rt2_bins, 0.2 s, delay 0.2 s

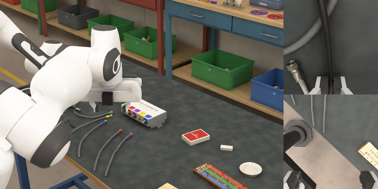R 586 -97 269, 5 10 -99, 84 -54 -1, 80. L 615 525 19, 1 -4 -100, -95 -30 0, 6. Camera 48 -1336 968, 42 80 -44, 88 -48 -3

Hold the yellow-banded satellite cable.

0 128 128 128 128 128 128 0 128 128 128 128 128 128 193
